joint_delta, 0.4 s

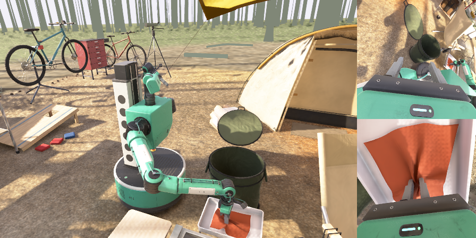R joints 71 45 -78 70 76 -81 27, 706 -387 352, 5 -1 -100, -4 -100 0, 16. L joints 101 143 6 129 158 -109 58, 11 348 850, 78 6 -62, 36 -86 37, 70. Torso joints 139. Camera 846 -1299 1341, -37 84 -40, 92 40 -3

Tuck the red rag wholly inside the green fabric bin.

R498500499499500503499492 L499500500500500501500500
